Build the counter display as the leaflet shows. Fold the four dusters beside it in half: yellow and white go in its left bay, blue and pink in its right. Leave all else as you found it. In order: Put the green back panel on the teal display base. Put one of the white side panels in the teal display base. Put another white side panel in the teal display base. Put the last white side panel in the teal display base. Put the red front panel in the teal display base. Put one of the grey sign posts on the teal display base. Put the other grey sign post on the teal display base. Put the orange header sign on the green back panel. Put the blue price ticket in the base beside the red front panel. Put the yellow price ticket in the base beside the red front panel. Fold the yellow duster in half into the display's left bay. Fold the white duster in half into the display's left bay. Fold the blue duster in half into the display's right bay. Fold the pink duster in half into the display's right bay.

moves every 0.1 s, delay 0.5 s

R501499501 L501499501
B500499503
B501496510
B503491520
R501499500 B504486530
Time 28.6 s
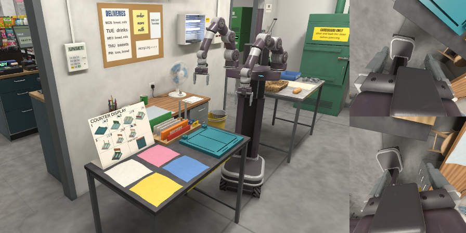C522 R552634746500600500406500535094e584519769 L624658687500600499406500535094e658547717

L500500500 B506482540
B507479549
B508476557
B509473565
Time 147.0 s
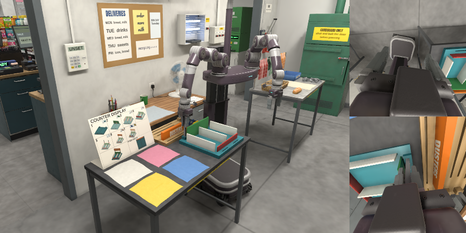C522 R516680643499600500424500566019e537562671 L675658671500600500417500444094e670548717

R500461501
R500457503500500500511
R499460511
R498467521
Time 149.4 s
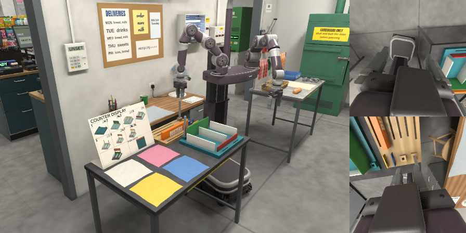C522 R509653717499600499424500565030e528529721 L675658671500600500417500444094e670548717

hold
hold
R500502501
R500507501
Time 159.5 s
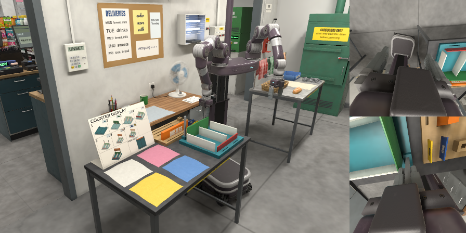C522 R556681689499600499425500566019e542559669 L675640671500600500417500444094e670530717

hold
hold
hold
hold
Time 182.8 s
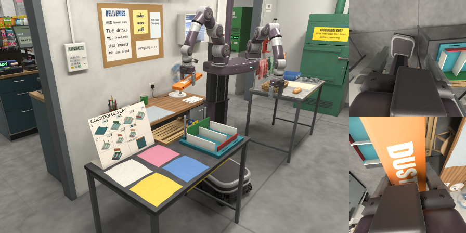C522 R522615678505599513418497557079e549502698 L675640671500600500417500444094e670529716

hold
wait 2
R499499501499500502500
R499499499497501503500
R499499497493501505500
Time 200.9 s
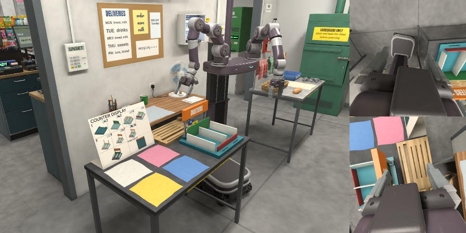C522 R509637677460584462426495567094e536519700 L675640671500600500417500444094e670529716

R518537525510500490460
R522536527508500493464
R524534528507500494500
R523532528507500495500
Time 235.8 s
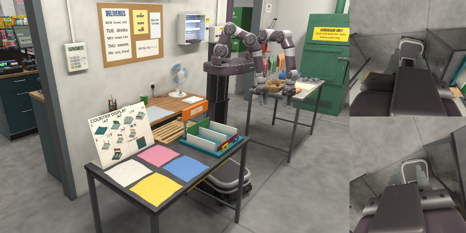C522 R672665708514597478417499445040e634546724 L707662690500600500417500444040e693542718

R511499509 L501501502500500500500
R504499504
hold
L499499500
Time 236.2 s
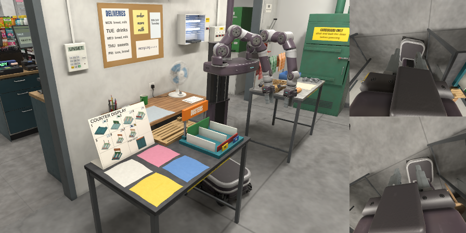C522 R688665719514597478417499445040e645548731 L711665693500600500417500444040e696544719

R499499500500499500500
hold
hold
hold
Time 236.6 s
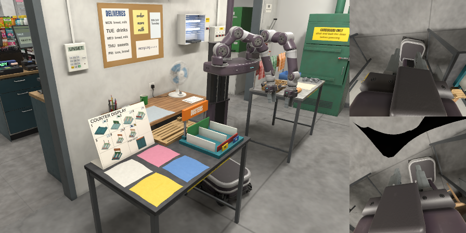C522 R692665722514597479417500445040e649550734 L712665693500600500417500444040e697545719

hold
R498500500 L498498501
R497500499 L497498501
hold
hold
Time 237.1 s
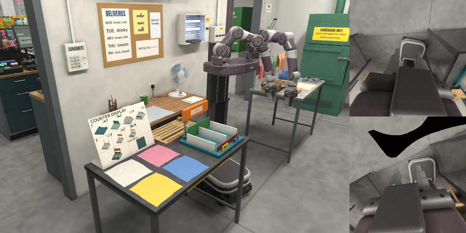C522 R693665722514597479417500444040e649550734 L712665693500600500417500444040e697545719

R499499500
hold
B501501500
B505504498
B511508496
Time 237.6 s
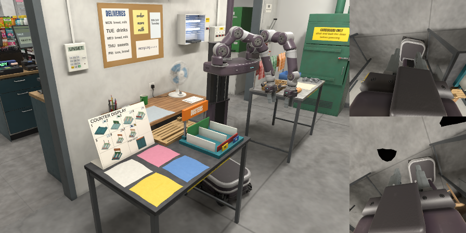C522 R692665722514597479417500444040e649550733 L711665694500600500417500444040e697544719

B518513494
B524518492
B531523490
B536527488
B541530486
B546533485
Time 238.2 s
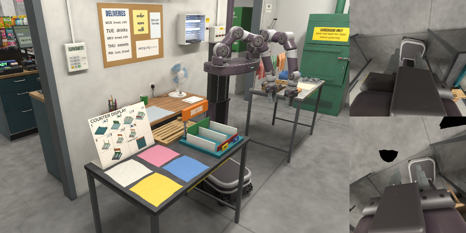C522 R694665721514597479417500445040e651550732 L713665692500600500417500445040e699544718

B550536484
B553538483
B556540481
B558542481
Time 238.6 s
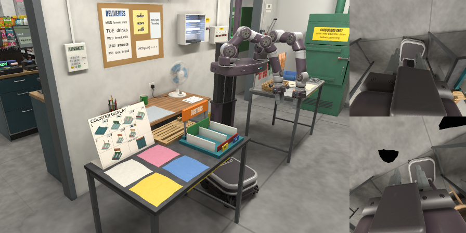C522 R707665713513597478415500447040e665550726 L725665684500600500415500447040e712544710

B559543481
B558542481
B557541481
B557541481
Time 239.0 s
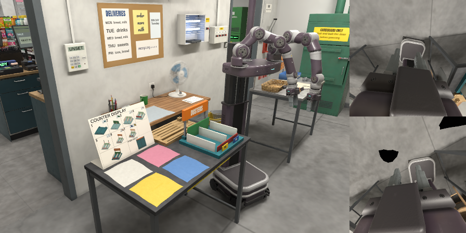C522 R729665700512597478413500451040e687550714 L745665670500600500413500451040e734544697

B554539482
B551537483
B547534484
B543531486
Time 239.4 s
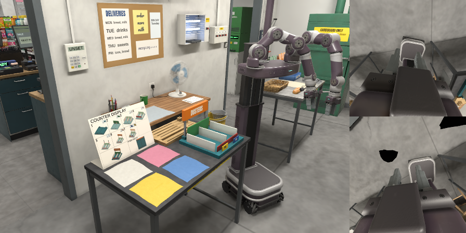C522 R754665682511597477410500456040e712550700 L769665652500600500410500456040e758544679

B537527488
B532524489
B526519491
B520515493
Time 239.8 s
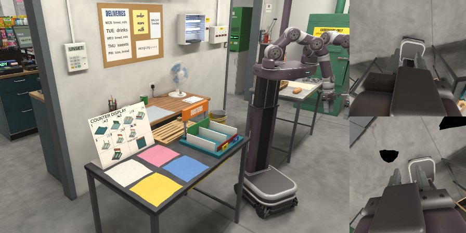C522 R776665665510597477408500461040e735550684 L789665633500600500408500461040e780544661

B513510496
B506505498
B503501498
B505500494
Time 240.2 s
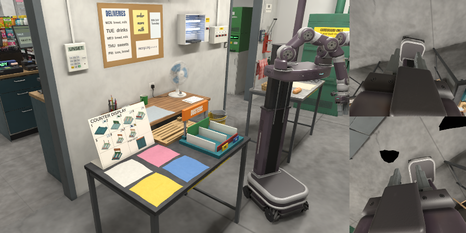C522 R791665652509597476406500465040e750550673 L803665620500600500406500465040e794544648

B511500488
B517501483
B522502477
B527502472
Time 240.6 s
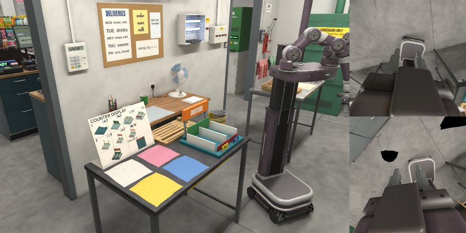C522 R796665646508597476406500466040e756550669 L808665614500600500406500466040e800544643

B532502467
B537502462
B541502456
B545502452
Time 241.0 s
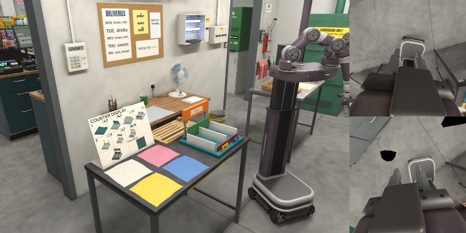C522 R795665642508597475405500469040e757550664 L805665609500600499405500469040e799544637

B549503449
B553503445
B556502442
B559502438
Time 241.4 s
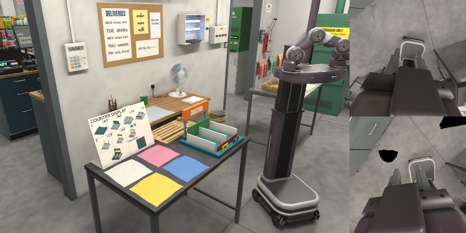C522 R794665623505597475402500478040e757550649 L801665590500600500402500478040e797544619

B562502436
B564502434
B565502432
B566502430
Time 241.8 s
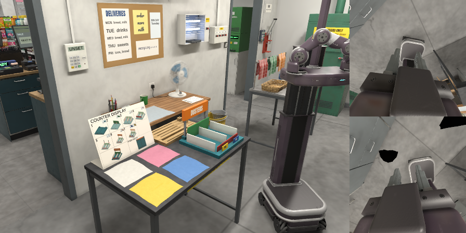C522 R787665596501597475400500493040e755550627 L789665562500600500400500493040e790544591

B567502429
B568502429
B567502430
B567502430
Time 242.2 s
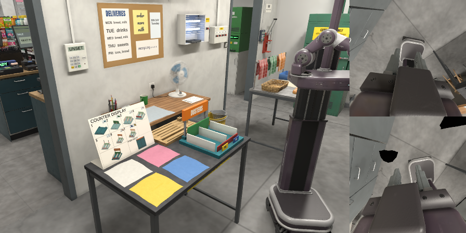C522 R773665563497597475401500512040e747550600 L768665529500600500401500512040e774544558

B566502431
B565501432
B563501434
B561502436
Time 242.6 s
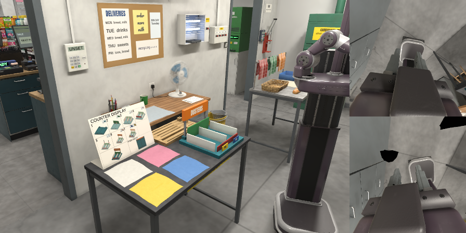C522 R750665531491597476405500533040e733550572 L739665499500600500406500533040e751544526

B558503440
B555502443
B552502446
B547502450
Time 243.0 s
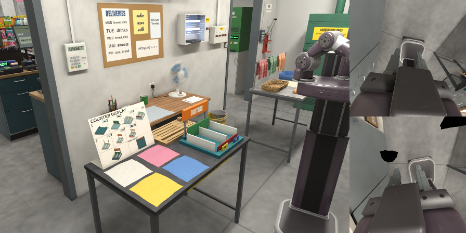C522 R722665504487597478414500551040e714550549 L704665475500600500414500551040e721544499

B544502454
B539502458
B535502463
B530502468
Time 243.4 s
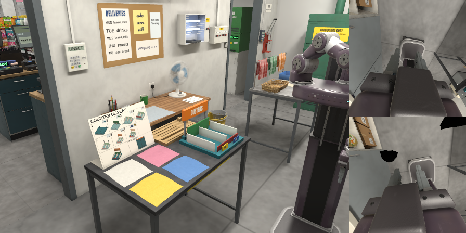C522 R693665486483597481425500566040e693550531 L670665461500600500425500566040e691544481

B525502474
B520502479
B515501485
B509501490
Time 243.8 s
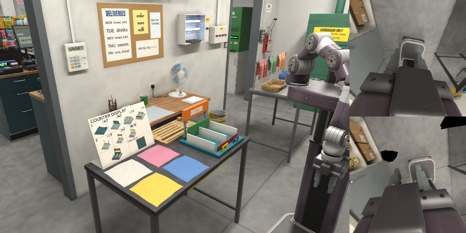C522 R668665476481597484435500576040e675550521 L642665454500600500435500576040e667544472

B504500496
B503502496
B506505490
B512508482
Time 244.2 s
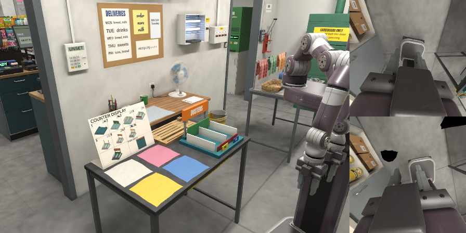C522 R654665472479597485441500581040e664550516 L626665452500600500441500581040e652544467

B517512474
B522516466
B527519459
B532521452
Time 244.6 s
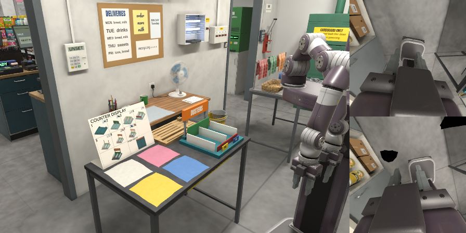C522 R650665471479597486443500582040e661550515 L622665452500600500443500582040e648544467

B537524445
B540526439
B544528434
B547530429
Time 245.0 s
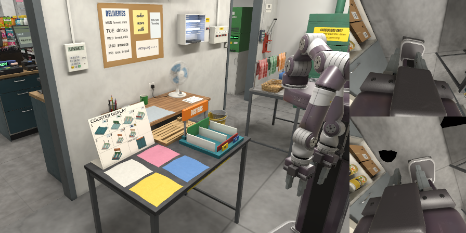C522 R642665468478597487449500586040e656550510 L613665450500600500449500586040e639544463

B550532426
B552533422
B555534419
B556535416
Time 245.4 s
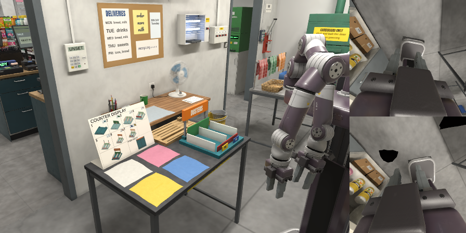C522 R623665461476597491464500593040e643550500 L591665448500600500464500593040e619544456

B557535415
B557535416
B558536415
B556535417
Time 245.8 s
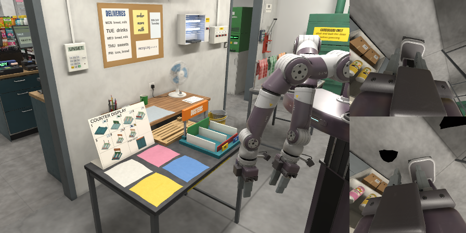C522 R594665456475597496485500599040e623550491 L561665451500600500485500599040e590544453

B554534419
B552533422
B550532425
B548530429
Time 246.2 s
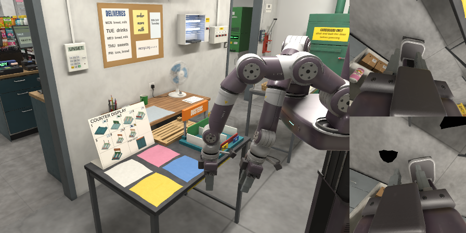C522 R562665459475597503510500599040e598550486 L528665463500600500510500599040e557544458

B545528433
B541527438
B536524444
B532521451
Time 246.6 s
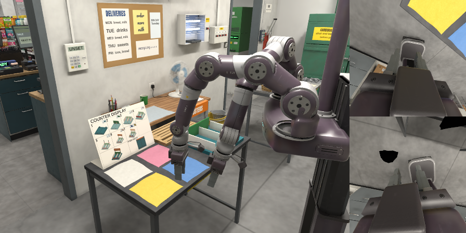C522 R532665470476597509534500594040e574550487 L500665481500600500534500594040e527544469

B528519458
B523516465
B518512473
B513509481
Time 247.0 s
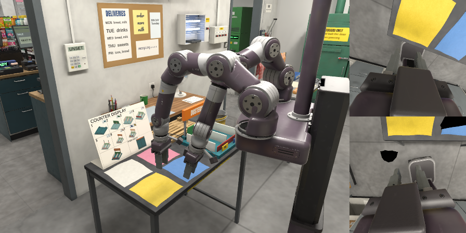C522 R510665484479597513552500585040e554550492 L481665502500600500552500585040e505544485

B507506488
hold
hold
hold
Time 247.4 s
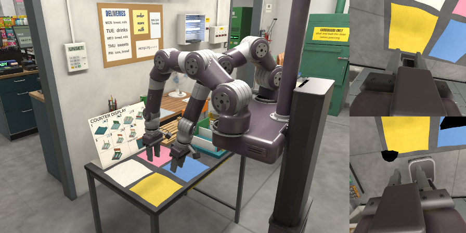C522 R497665495480597516563500578040e543550497 L471665517500600500563500578040e492544496

hold
hold
hold
hold
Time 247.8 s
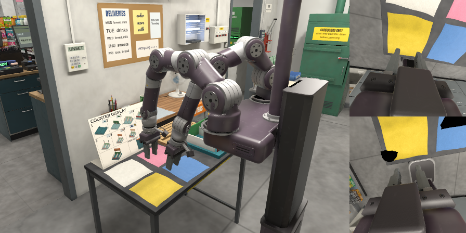C522 R494665499481597517566500575040e539550499 L468665522500600500566500575040e489544500

hold
hold
R502502500 L502501500
R501508501e499509501 L501508500e500509500
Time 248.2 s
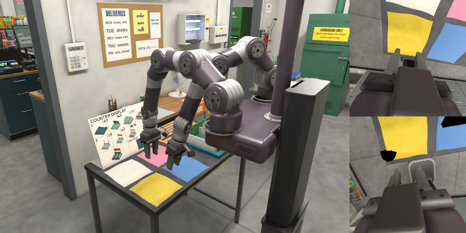C522 R494665499481597517566500575040e539550499 L469665521500600500566500575040e489544500

R501515501e499516501 L501516500e500517500
R501522500e499522500 L501522500e499523501
R501523499e499524500 L501523500e499524501
R501522500e500524500 L501522500e500524500
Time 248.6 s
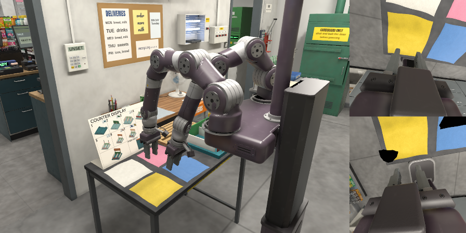C522 R494665499481597517566500575040e539550499 L469665521500600500566500575040e489544500

R502522500e500523501 L501521500e500523500
R502520500e500521500 L502519500e500521500
R501520500e500521500 L502520500e500521500
R501519500e500521500 L501520500e500521500
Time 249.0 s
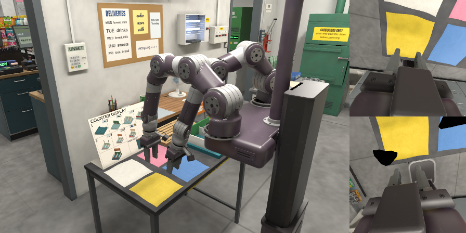C522 R494672499481597517566500575040e539556499 L468672521500600500566500575040e489551500

R502519500e500520500 L501519500e500521500
R502519500e499520500 L501518500e500520500
R501516500e500517501 L502515500e500517500
R501509500e501510501 L502509500e501511499
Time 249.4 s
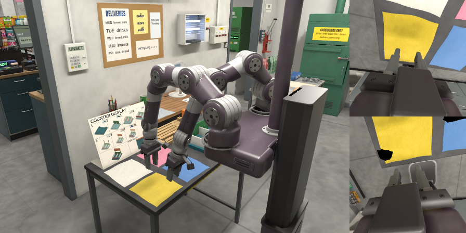C522 R494681499481597517566500575040e539566499 L469681521500600500566500575040e489560500

hold
hold
hold
hold
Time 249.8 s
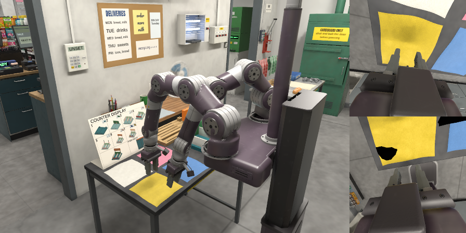C522 R494690499481597517566500575040e539575499 L468690521500600500566500575040e489569500

hold
R499501502 L499501501
R497503503 L498504503
R494508505 L495509506
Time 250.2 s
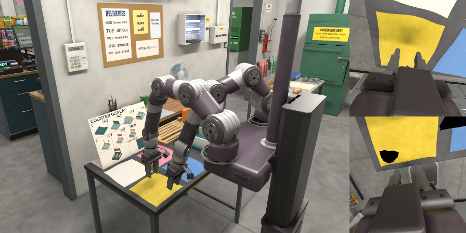C522 R494692499481597517566500575040e539577499 L469693521500600500566500575040e489572500

R492512508 L492514509
R489515511499500499500 L489518511501500501500
R487517511 L489519511
R491517508 L492519508
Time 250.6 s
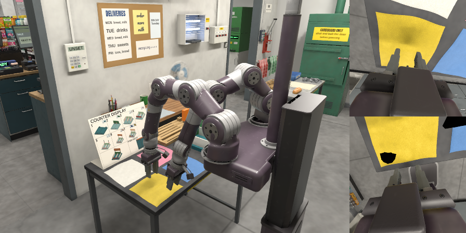C522 R494693499481597517566500575040e539578499 L468693522500600500566500575040e489572500

R496515504 L495517505
R499512501 L499513502
R501510500 L501510501
R502507500 L501507501
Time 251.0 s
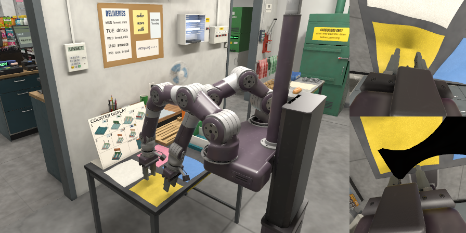C522 R489699503482597516566499575040e535583501 L464700526500600501566500575040e487579502

R501504500 L501504500
L501501500
R501500500
hold
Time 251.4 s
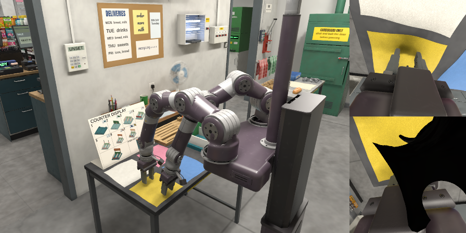C522 R487705505482597516566499575040e533590503 L462707527500600501566500575040e486588502

hold
R502500500 L501501500
R501501500 L501502500
R501502500 L501502500
R501502500 L501502500
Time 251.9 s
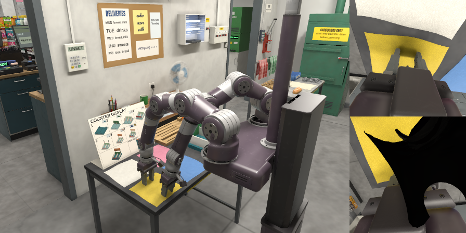C522 R487707505482597516566500575040e533592503 L462709528499600501566500575040e486590503

R501502500 L501502500
R501502500 L501502500
hold
hold
R501502500500500500492 L501502500500499500492
